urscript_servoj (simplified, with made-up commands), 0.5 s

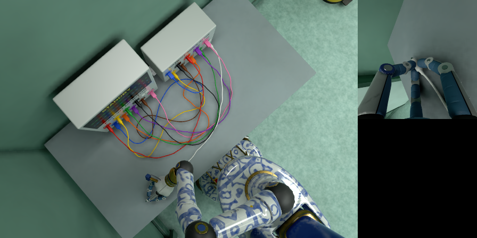R joints -70 59 -39 125 126 79 25, 343 398 12, -2 82 -58, 2 -57 -82, 9, tips 0 -12 145, 12 1 144, -13 1 144. Torso joints 568. Base. Camera 454 125 1274, 6 -5 -100, -66 -75 0
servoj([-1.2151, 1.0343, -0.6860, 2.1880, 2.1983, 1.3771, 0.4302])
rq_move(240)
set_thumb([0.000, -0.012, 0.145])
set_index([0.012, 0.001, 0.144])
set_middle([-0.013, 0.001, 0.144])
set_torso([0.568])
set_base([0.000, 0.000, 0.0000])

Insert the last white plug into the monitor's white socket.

servoj([-1.2280, 0.9724, -0.7078, 2.2113, 2.1592, 1.3533, 0.4534])
rq_move(255)
set_thumb([0.000, -0.007, 0.143])
set_index([0.002, 0.002, 0.141])
set_middle([-0.003, 0.002, 0.141])
set_base([0.000, 0.000, 0.0002])
